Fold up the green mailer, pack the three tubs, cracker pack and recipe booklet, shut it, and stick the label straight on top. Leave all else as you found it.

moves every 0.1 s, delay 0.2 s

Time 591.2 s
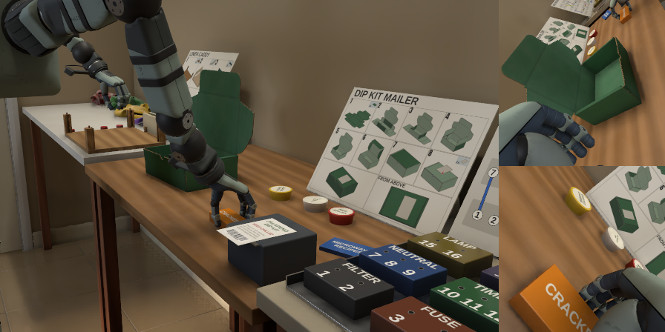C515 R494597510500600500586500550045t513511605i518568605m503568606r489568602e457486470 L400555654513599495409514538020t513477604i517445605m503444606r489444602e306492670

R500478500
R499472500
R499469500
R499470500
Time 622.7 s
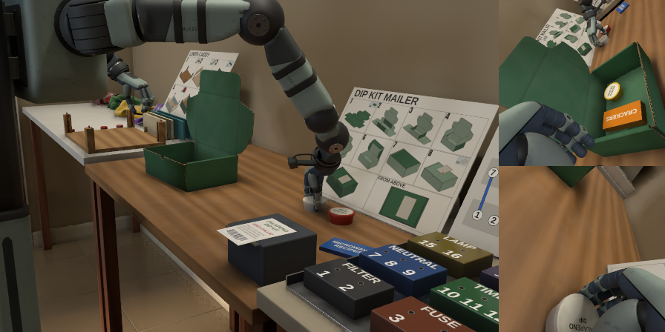C515 R541597538500600500488500599050t513510604i518571605m503573605r489569602e508494494 L422555636513599496406514530020t513477604i517445605m503444606r489444602e327492644

Rt501525495
hold
R499498500r501495500
R499492500
R499485499
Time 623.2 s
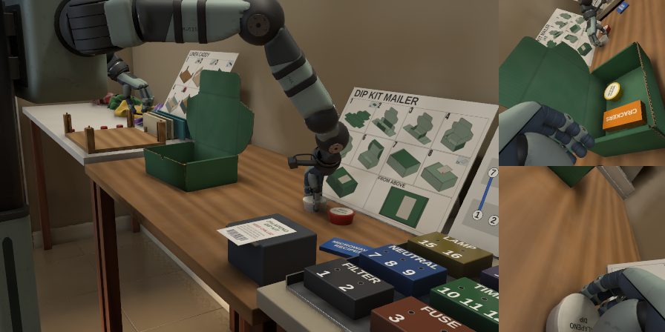C515 R541597538500600500488500599048t514510605i518570605m503572605r489568602e508494494 L422555636513599496406514530020t513477604i517445605m503444606r489444602e327492644

R500478499t499526494
R499472499
R499469499
R499470499
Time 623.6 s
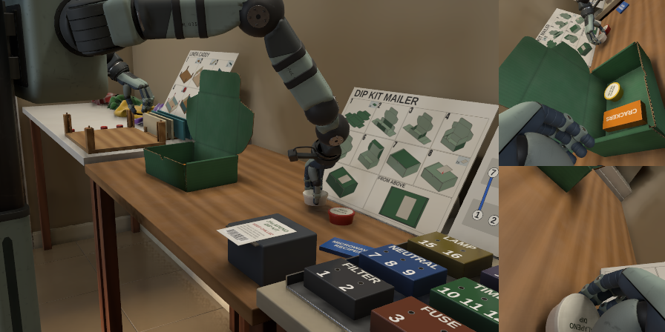C515 R541591538501600500488500599048t514510605i518570605m503572605r489568602e508489493 L423555636513599496406514530020t513477604i517445605m503444606r489444602e327492644

R499481499
Rt500525494i500486498m500488499r501494499
hold
hold
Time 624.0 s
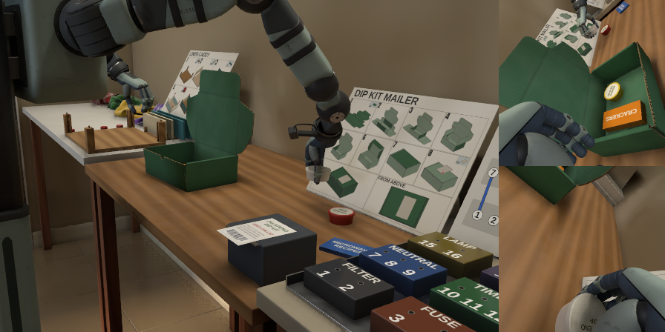C515 R541580538501600500488500599043t513513604i517567605m503571605r489568602e506480491 L422555636513599496406514530020t513477604i517445605m503444606r489444602e327492644

R499499500
hold
Rt500513498i499494499m500494499r500497500
Rt500501500i500499500m500499500r500499500
Rt500499500i500501500m500501500r500501500
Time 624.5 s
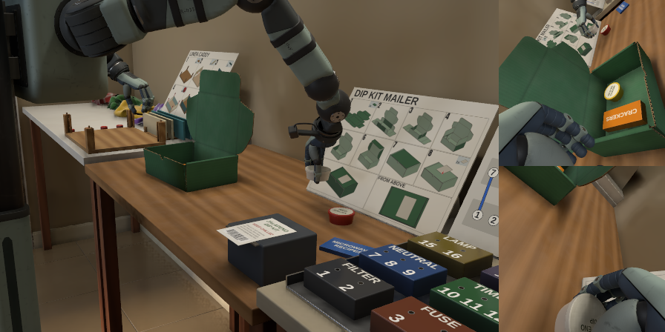C515 R541580538500600500488500599042t513513604i518566605m503570606r489567602e506480491 L423555636513599496406514530020t513477604i517445605m503444606r489444602e327492644

hold
Rt500501500i500501500m500501500r500502500
Rt500500499i500501500m500502500r500502500
Rt500496500i500505500m500505500r500506500
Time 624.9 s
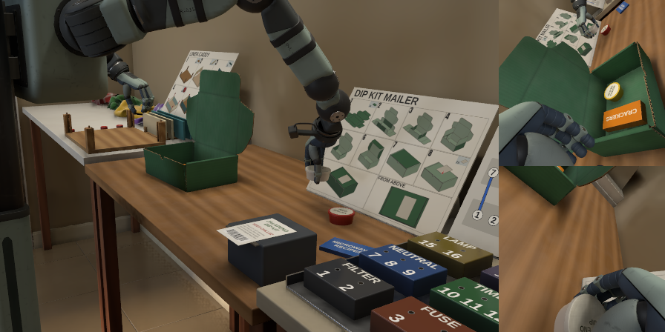C515 R541580538500600500488500599046t513510604i518567605m503571606r489568602e506480491 L422555636513599496406514530020t513477604i517445605m503444606r489444602e327492644

Rt500490500i500508500m500508500r500508500
Rt500487500i500511500m500510500r500510500
Rt500486500i500511500m500511500r500511500
Rm500509500r500509500
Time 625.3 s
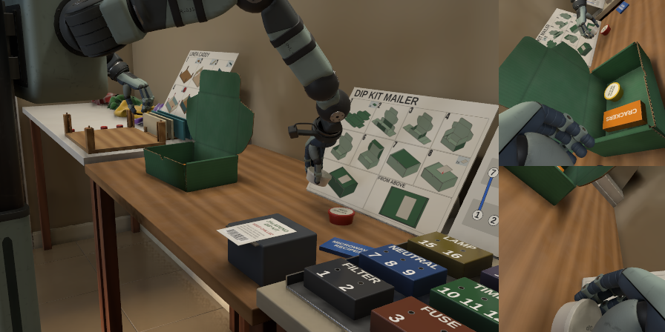C515 R541580538500600500488500599055t513507604i518572605m503576606r489574602e506480491 L422555636513599496406514530020t513477604i517445605m503444606r489444602e327492644

Rt500496500i500505500m500505499
Rm500500499
hold
Rm500498500
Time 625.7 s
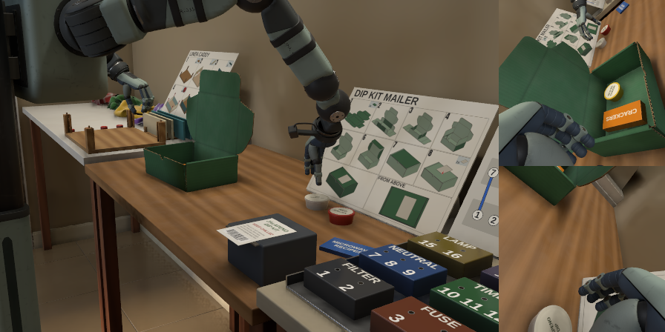C515 R541580538500600500488500599080t513493604i518583605m503587606r489585602e506480491 L422555636513599496406514530020t513477604i517445605m503444606r489444602e327492644

hold
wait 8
R502508506
R503517511
R503521510
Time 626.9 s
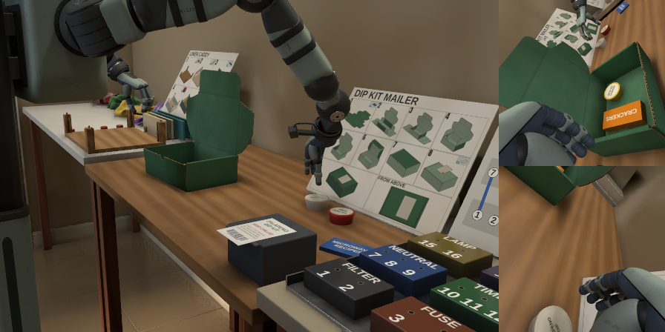C515 R541581538501600500488500599078t513494604i518584605m503585605r489585602e506480491 L422555636513599496406514530020t513477604i517445605m503444606r489444602e327492644

R502519506500500500500
R500518502
R499516500
R499517499
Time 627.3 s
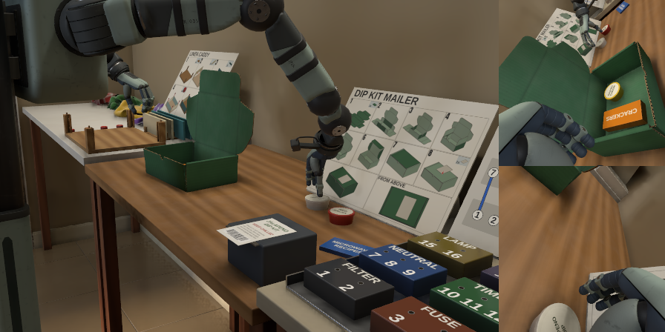C515 R543589542500600500488500599078t513494604i518584605m503585605r489585602e508488495 L423555636513599496406514530020t513477604i517445605m503444606r489444602e327492644

R499516499
R500510500
hold
hold
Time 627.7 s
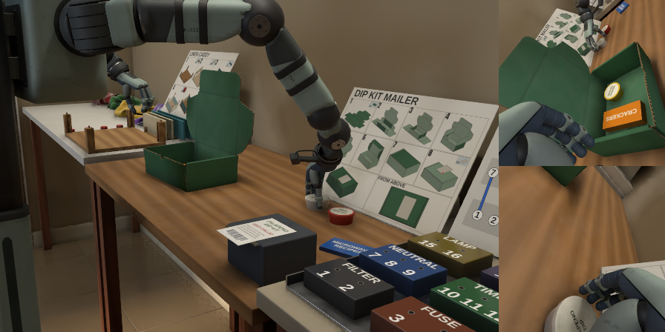C515 R543596542500600500488500599078t513494604i518584605m503585605r489585602e508495497 L422555636513599496406514530020t513477604i517445605m503444606r489444602e327492644

hold
Rt500504500i500496500m500496500r500497500
R499499499t500505500i500495500m500495500r500496500
Rt500505500m500495500r500496500
Rt499504500i500496500m500495500r500496500
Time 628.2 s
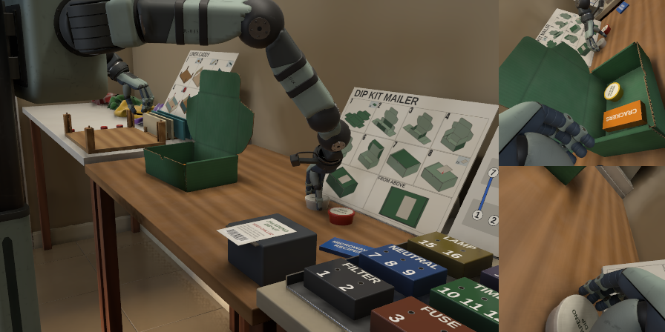C515 R543597542500600500488500599074t513496605i518582606m503583605r489584602e509496497 L422555636513599496406514530020t513477604i517445605m503444606r489444602e327492644

Rt499505500i500495500m500495500r500496500
Rt500505500m500495500r500496500
Rt500505500i500495500m500495500r500496500
Rt500504500i500495500m500495500r500495500
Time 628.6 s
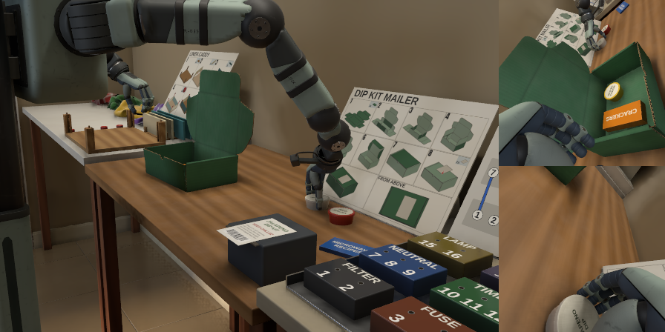C515 R543597542500600500488500599062t512502605i518576605m503577605r489579602e509496497 L422555636513599496406514530020t513477604i517445605m503444606r489444602e327492644

Rt500504500i500495500m500495500r500495500
Rt500504500i500495500m500495500r500495500
Rt500499500i500495500m501500500r500495500
Rt500499500i500495500m500501500r500495500
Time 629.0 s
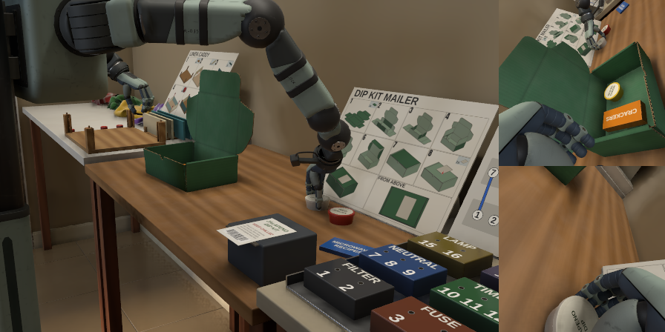C515 R543597542500600500488500599053t513506605i518570605m503572605r489573602e509496497 L422555636513599496406514530020t513477604i517445605m503444606r489444602e327492644

Rt500506500i500498500m500498500r500494500
Rt501518498i499494499m500495499
Rt502528496i499489498m500492499
Rt501527496i499487498m500492499r501496499
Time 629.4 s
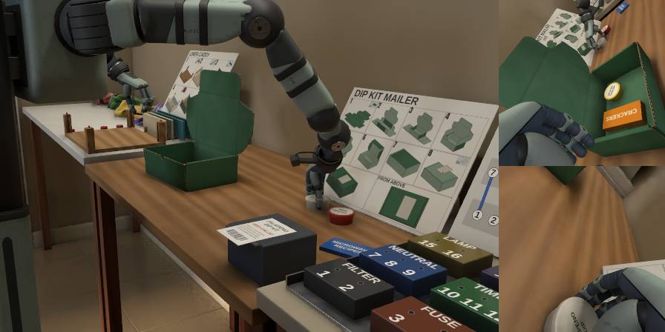C515 R543597542500600500488500599052t513505605i518568606m503571605r489567602e509496497 L422555636513599496406514530020t513477604i517445605m503444606r489444602e327492644

Rt501527495i500484497m500490498
R499496499m501489498r501495499
R499490499
R499481500t500527495i499485498
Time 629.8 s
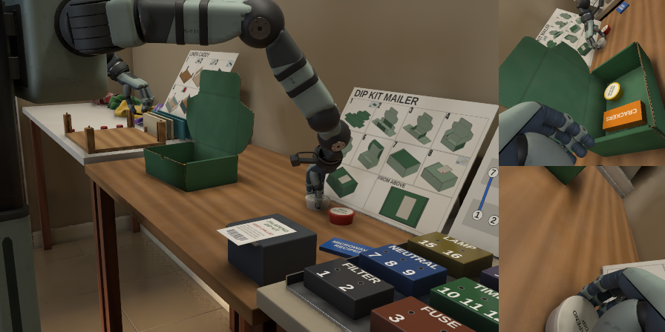C515 R543597542500600500488500599048t514509604i518568605m503571605r489567602e509496497 L422555636513599496406514530020t513477604i517445605m503444606r489444602e327492644

R499474500
R499469500
R499469499
R499475499e496481493
